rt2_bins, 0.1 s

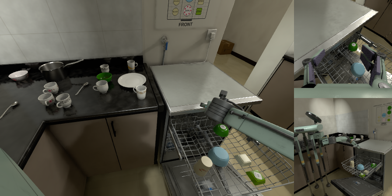R 801 -8 896, 78 -2 -62, -3 -100 0, 100. Base. Head 32 39. Camera 229 45 1343, 66 41 -63, 52 -85 0

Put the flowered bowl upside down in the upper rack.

0 128 145 137 128 126 141 43 128 128 128 128 128
